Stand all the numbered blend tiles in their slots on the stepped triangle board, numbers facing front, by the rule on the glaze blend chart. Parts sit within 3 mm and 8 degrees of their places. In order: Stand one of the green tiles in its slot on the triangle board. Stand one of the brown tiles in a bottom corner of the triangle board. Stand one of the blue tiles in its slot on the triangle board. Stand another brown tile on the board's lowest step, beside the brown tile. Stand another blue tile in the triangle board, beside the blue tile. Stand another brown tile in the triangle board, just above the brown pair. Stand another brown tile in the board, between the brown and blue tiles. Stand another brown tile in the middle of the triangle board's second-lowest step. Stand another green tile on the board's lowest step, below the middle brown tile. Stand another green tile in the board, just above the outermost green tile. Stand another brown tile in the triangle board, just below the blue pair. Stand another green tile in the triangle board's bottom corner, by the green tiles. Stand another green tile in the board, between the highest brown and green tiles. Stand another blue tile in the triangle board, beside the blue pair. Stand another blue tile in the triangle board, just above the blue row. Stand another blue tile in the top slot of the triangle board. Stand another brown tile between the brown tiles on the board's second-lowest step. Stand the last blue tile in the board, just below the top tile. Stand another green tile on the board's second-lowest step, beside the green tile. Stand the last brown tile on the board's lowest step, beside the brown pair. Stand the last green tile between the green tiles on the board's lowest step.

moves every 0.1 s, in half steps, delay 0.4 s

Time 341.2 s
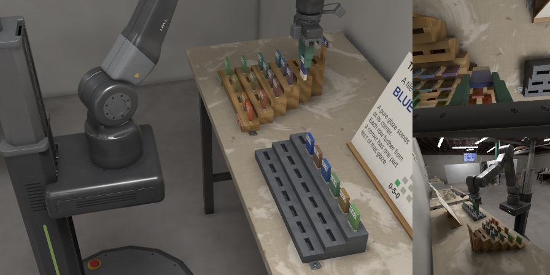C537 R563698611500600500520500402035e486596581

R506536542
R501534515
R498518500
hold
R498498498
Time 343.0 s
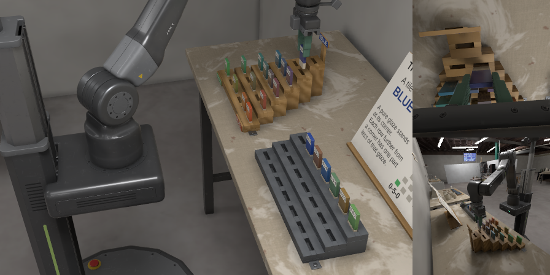C537 R566704636500600500520500402035e491608596

R498522498
R498520498
R498512498
R498504498
hold
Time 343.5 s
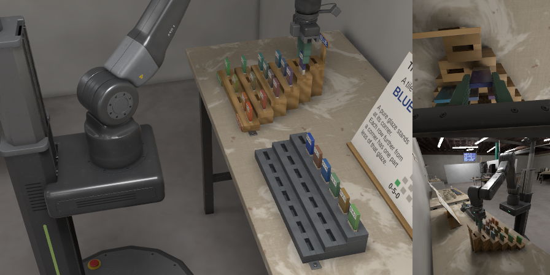C537 R567710636500600500520500402035e493610597

hold
R498498498500500500510
hold
hold
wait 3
R498490498
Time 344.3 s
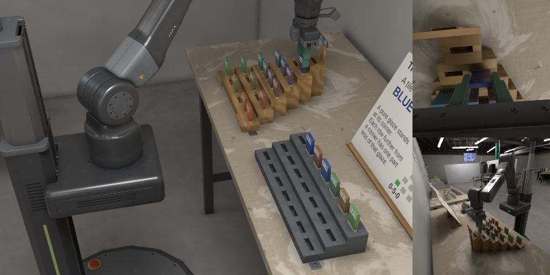C537 R567713636500600500520500402035e494611598

R498474498
R497452495
R498432489
R496430469
R494448436
R491472409
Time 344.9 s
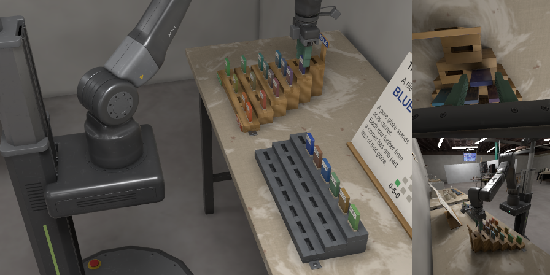C537 R567711636500600500520500402045e493611598

R490492394
R488504392
R489506390
R489506390
R489506390
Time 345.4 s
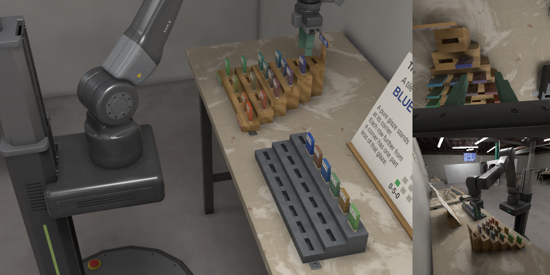C537 R566698626500600500520500402045e488601588

R491508390
R491508390
R489506390
R489506390
R488508392
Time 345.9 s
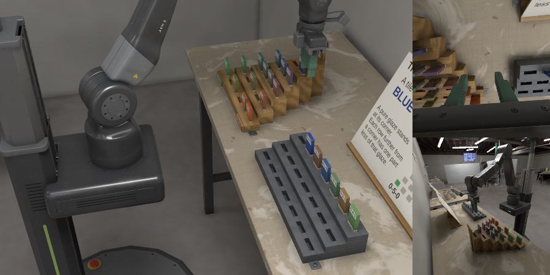C537 R563699595500600501520501402045e485594574

R490510392
R491518398
R491532411
R492540435
R494540466
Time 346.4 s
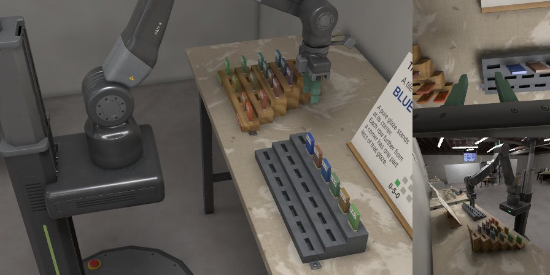C537 R561702565500600501520501402045e484590562

R496528489
R496512497
hold
hold
hold
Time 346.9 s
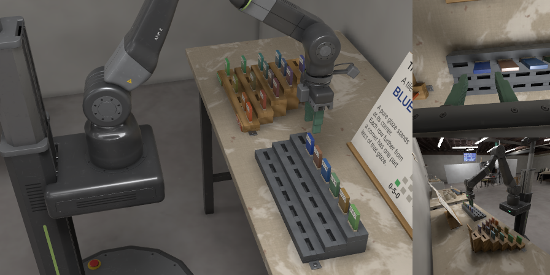C537 R559710545500600501520501402045e489592554

hold
hold
R499500504
hold
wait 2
R498510502
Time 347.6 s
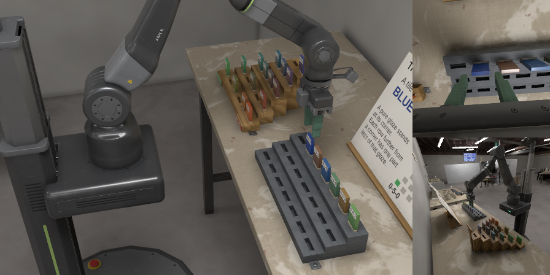C537 R559712545500600500520500402045e489593554

R498524502
R498536502
R498538500
R498532500
R498522500
R498510500
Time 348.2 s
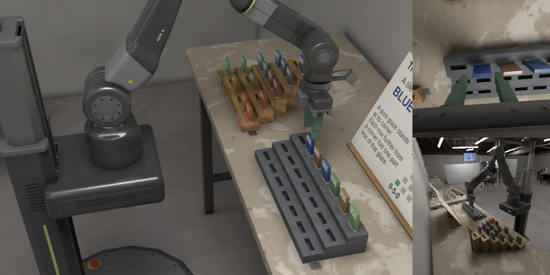C537 R559715546500600500520500402045e491594554

hold
hold
R498500502500502500460
R498500502500502500460
R498498500500500498460
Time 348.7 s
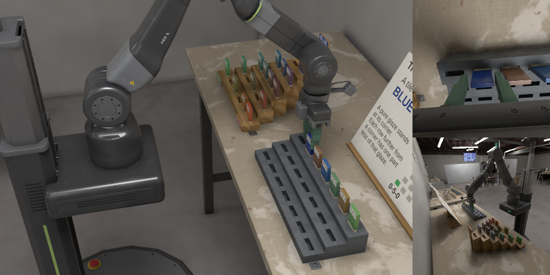C537 R559722546500600500520500402045e495597555

R498498500
R498498500500500500500
R498500500500500500465
R498496500
R498482500
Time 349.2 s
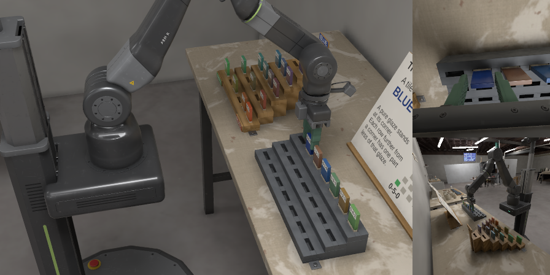C537 R559722546500600500519500402045e495597555

R500462502
R500436510
R501418525
R508424554
R514442584
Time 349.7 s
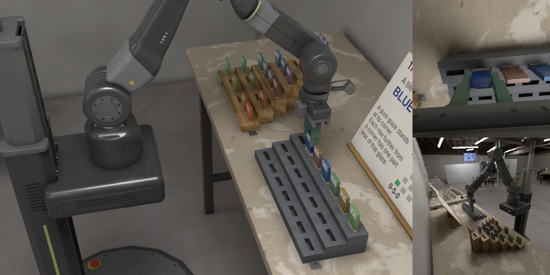C537 R559720546500600500519500402035e494596554

R519458603500500502500
R518468609
R518472609
R518472609
R518472609
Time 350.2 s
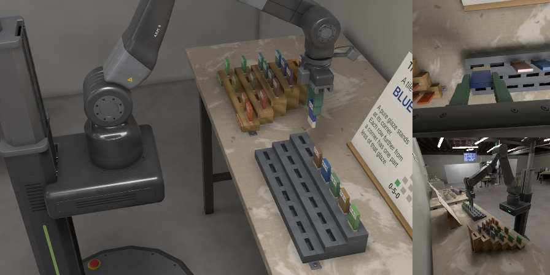C537 R562702559500600500519500402035e486591558

R518474609
R520474610
R520472610
R518474609
R518474607
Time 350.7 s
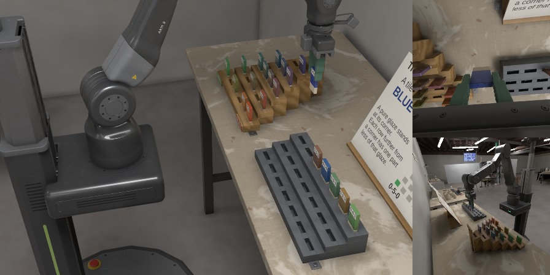C537 R567696586500600500519500402035e486593571

R518472607
R518474607
R518488607
R517506601
R514536576
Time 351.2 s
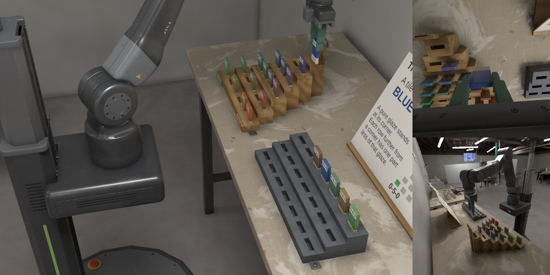C537 R572689616500600500519500402035e490601584

R508560544
R502560519
R500544502
R498522498
hold
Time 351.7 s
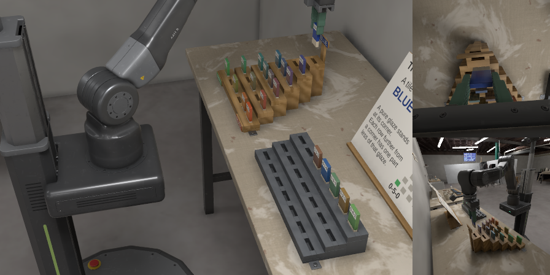C537 R577691644500600499519500402035e496615600

hold
hold
hold
hold
R499496494
hold
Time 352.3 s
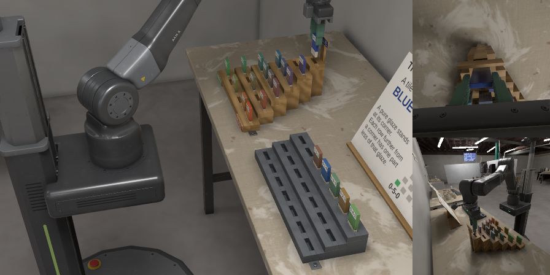C537 R577699646500600500519500402035e498619602

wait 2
R498508498
R498518498
R498524500
R498522500
R498522498
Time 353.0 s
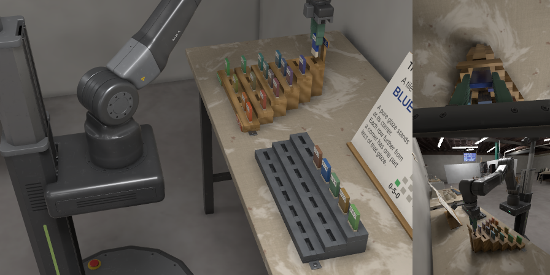C537 R577699645500600500519500402035e498619602

R499520496
R498518498
R498512498
R498506498
hold
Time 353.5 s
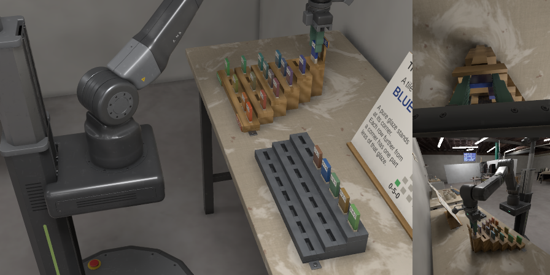C537 R577706645500600500519500402035e499621603

hold
hold
R498498498500500500510
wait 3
R498496498
R498482498
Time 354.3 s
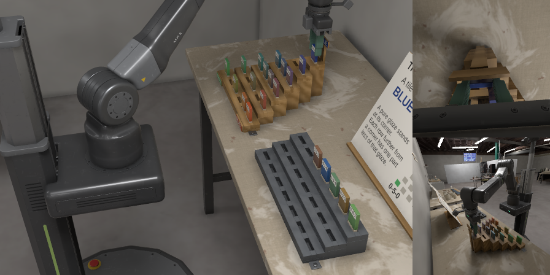C537 R578709645500600500519500402035e500622603

R498464498
R498438498
R499420496
R496420481
R493436462
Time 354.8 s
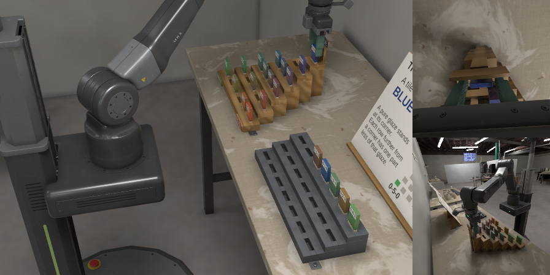C537 R578707645500600500519500402045e499621603

R491462433
R487488410
R484504395
R482512393
R484514393
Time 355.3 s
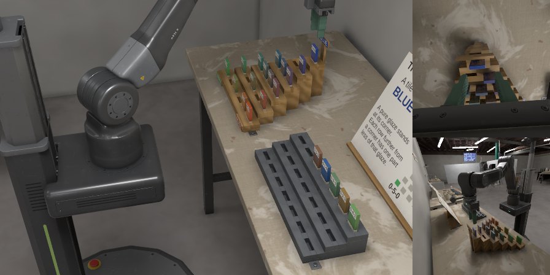C537 R577690642500600500519500402045e496614599

R484514393
R484512393
R484512395
R484514395
R484514395
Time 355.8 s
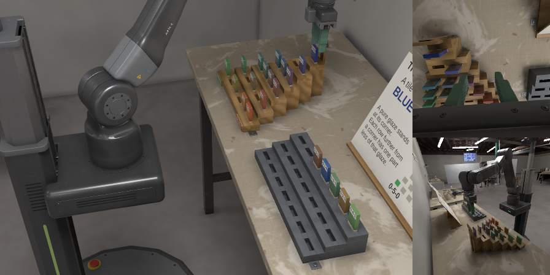C537 R573691615500600500519500402045e491602584

R484514393
R484514393
R484514395
R484512395
R484514395
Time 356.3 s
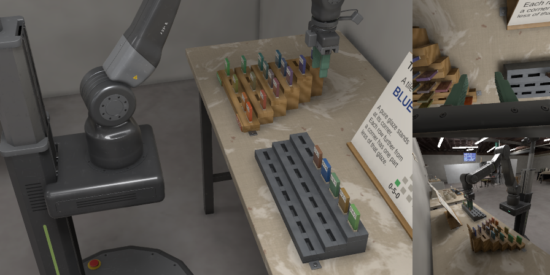C537 R570695587500600501519501402045e488595571

R484514395
R484514395
R483518399
R485532411
R487546428
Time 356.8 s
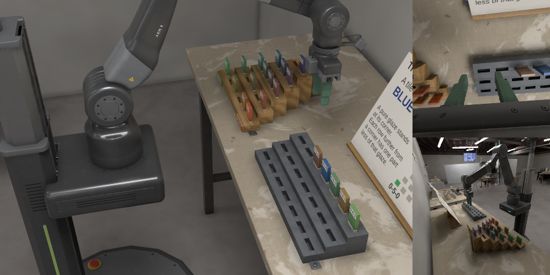C537 R566699559500600501519501402045e487592559

R492544456
R496534481
R497518495
hold
hold
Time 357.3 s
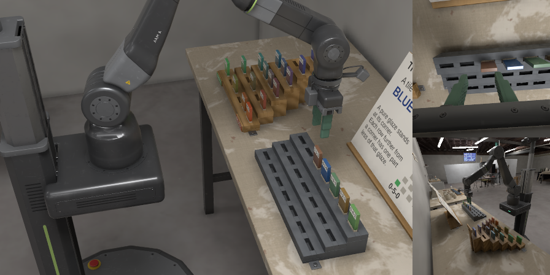C537 R562707534500600501519501402045e490593548

hold
hold
R499500504
hold
R497500504
hold
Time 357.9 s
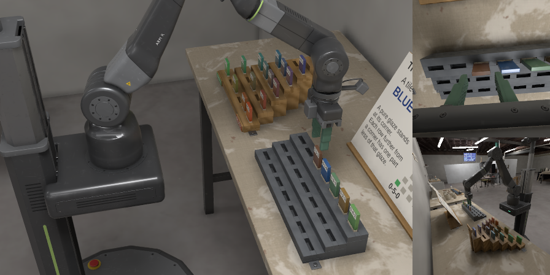C537 R562712531500600500519500402045e492594547

hold
R498498500
R498504500
R498516500
R496528499
R496538499
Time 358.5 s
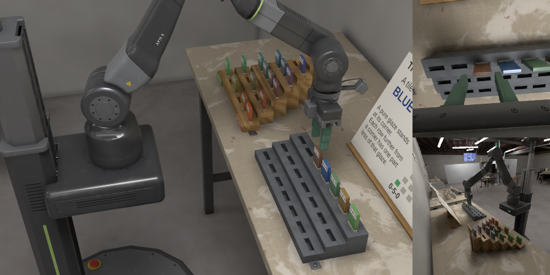C537 R562712532500600500519500402045e492594548

R498536500
R498528500
R498516500
R498506500
hold
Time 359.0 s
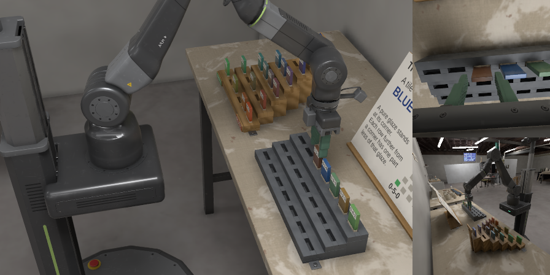C537 R562719532500600500519500402045e495596548

hold
R498498502500500498460
R498498502500500498460
R498498502500500500460
hold
R498498500500500500465
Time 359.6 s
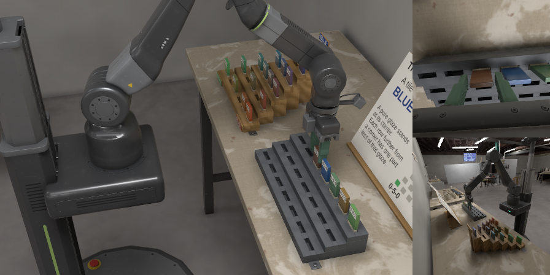C537 R562722532500600500519500402045e498598547

hold
R498490500
R498476502
R497454504
R496432509
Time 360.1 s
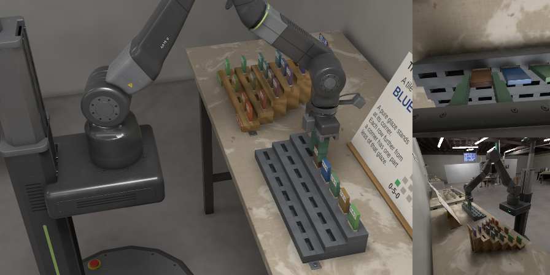C537 R562722532500600500519500402035e497598548

R488428532
R478442561
R469462586
R465480597
R462490603
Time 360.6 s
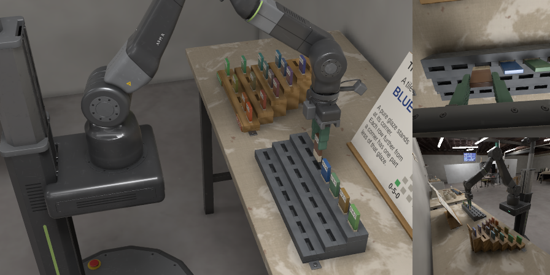C537 R562713532500600500519500402035e492594548

R464492603
R464492603500500500500
R464494603
R464492601
R464492601
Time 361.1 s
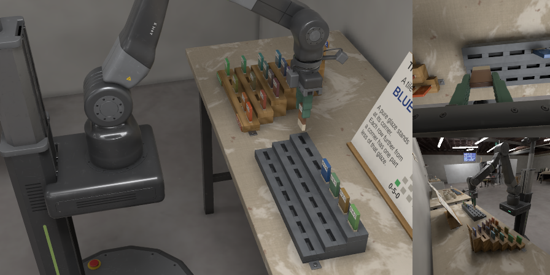C537 R553704557500600500519500402035e481588557

R462492601
R462492601
R464492601
R464494601
R465504599
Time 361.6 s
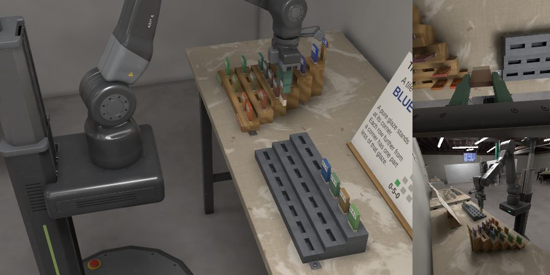C537 R544702585500600499519499402035e474586567

R465518595
R471540578
R482562551
R491566525
R497554507
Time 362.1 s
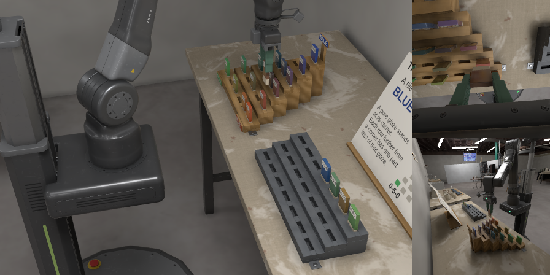C537 R534702612500600499519499402035e469587578

R498532500
hold
R497500495
hold
hold
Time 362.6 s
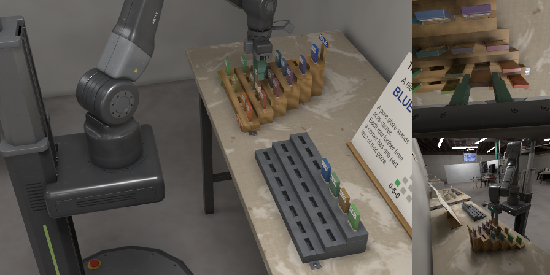C537 R531716622500600500519500402035e473593589

hold
hold
R499498496
hold
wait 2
R498508498
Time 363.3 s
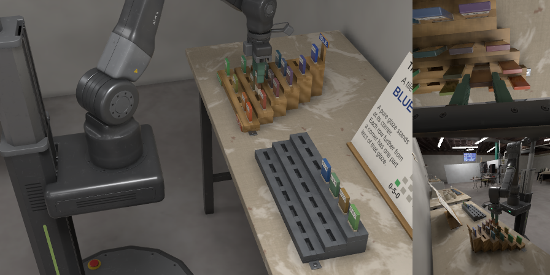C537 R531717622500600500519500402035e474593590

R499516496
R501522496
R500520498
R498522500
R496522499
R498520498
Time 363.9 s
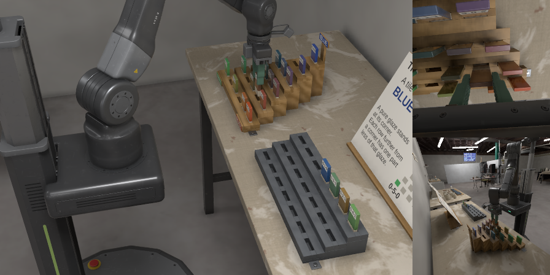C537 R531719621500600500519500402035e475594590

R498512498
R498506498
R498500498
hold
hold
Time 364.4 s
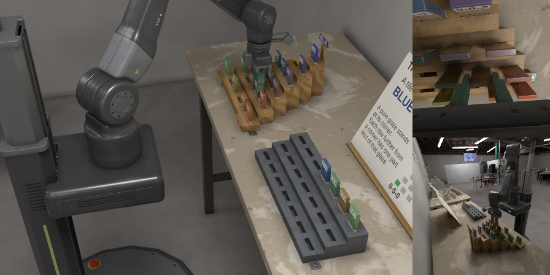C537 R531725622500600500519500402035e477597593

R498500498500500500510
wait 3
R498498498
hold
R498488498
R498472498
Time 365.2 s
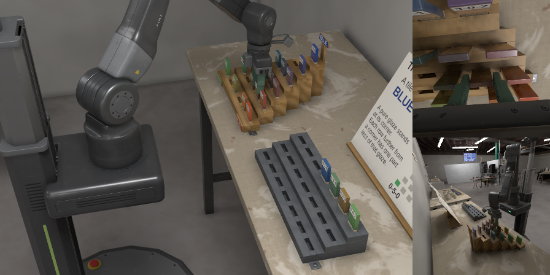C537 R531727622500600500519500402045e478597593

R499450494
R502428488
R511426465
R519442432
R528464406
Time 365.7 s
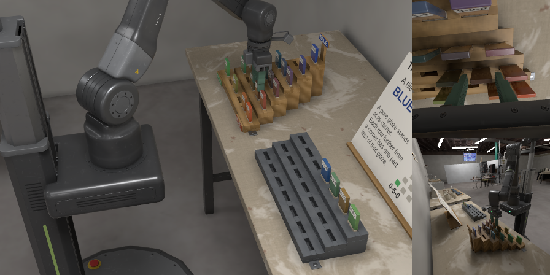C537 R531723621500600500519500402045e477596592

R533480394
R533490390
R531492390
R533492390
R533492390
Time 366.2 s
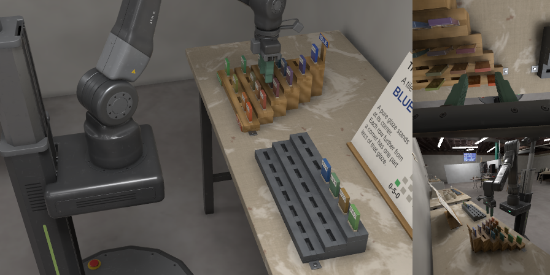C537 R536708606500600500519500402045e472589580

R533492390
R533492390
R533492392
R533494392
R533494392
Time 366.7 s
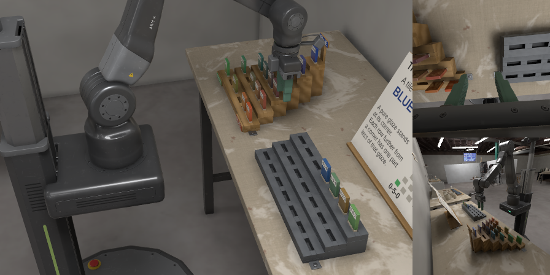C537 R545707580500600500519500402045e476587567

R533492392
R533492392
R531494392
R530504396
R528518406
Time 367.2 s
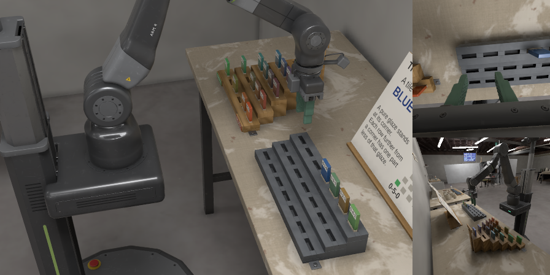C537 R554705551500600500519500402045e482588555

R520532430
R509536463
R502526488
R500512498
hold
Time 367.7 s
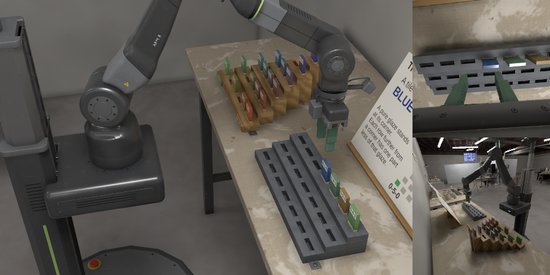C537 R564707521500600500519500402045e490593543

R498498502
hold
hold
hold
R497500504
hold
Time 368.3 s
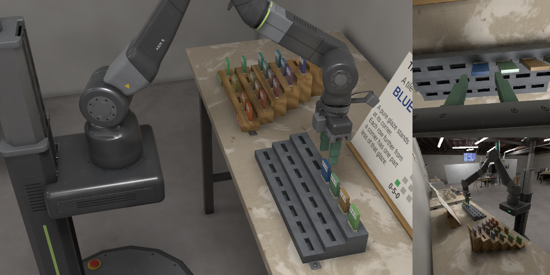C537 R565712517500600500519500402045e495596541

R497498504
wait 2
R498510502
R498524502
R498536500
R498538500
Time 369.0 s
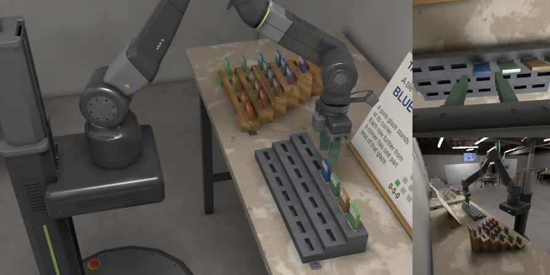C537 R564712518500600500519500402045e495596541

R498532502
R498522502
R498510502
R498502500
hold
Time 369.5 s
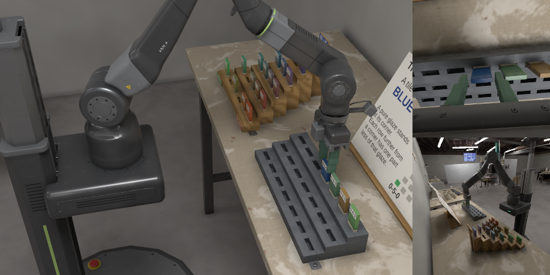C537 R565720518500600500519500402045e498599541

R498498500500500500460
R500498502500500500460
R500498502500500500460
hold
hold
R498500500500500500490
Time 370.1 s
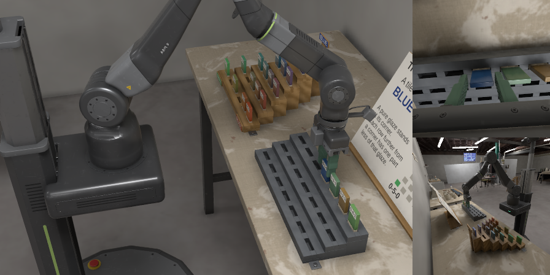C537 R564722518500600500519500402045e500600541

R498496500500500500490
R498482502500500500490
R498464502
R497440507
R496424520
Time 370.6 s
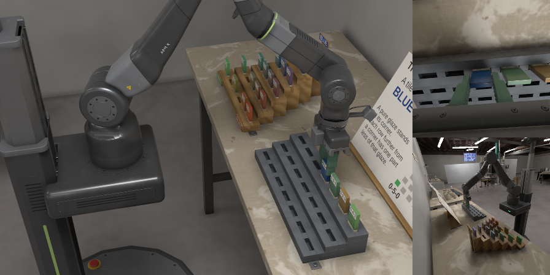C537 R565722518500600500519500402035e500601541

R498428551
R499446581
R499466602
R498476607
R497482609
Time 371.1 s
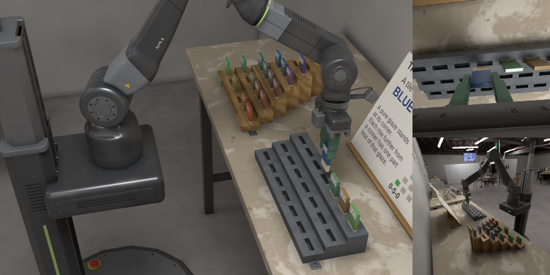C537 R564708521500600500519500402035e494596542

R497482609
R497484609
R498484607
R498484607
R498484607
